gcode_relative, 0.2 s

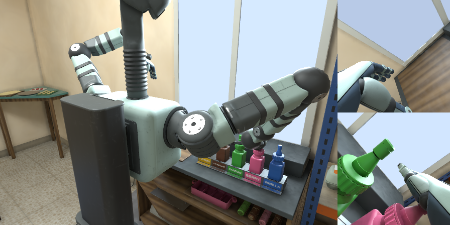R 516 -243 127, 44 -1 -90, 90 -1 44, 25, tips 47 87 62, 22 121 82, 4 129 86, -15 122 82. L 441 332 393, 0 0 -100, -99 -17 0, 81, tips 13 10 103, 18 -89 104, 3 -89 105, -11 -90 102. Base. Camera -387 -489 593, 73 61 -32, 64 -77 -2

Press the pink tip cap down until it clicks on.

T1 G91 G1 X0.5 Y-0.9 Z13.5 A-0.1 B-0.5 C0.2 S24.9
T2 G91 G1 X0.3 Y-1.1 Z0.2
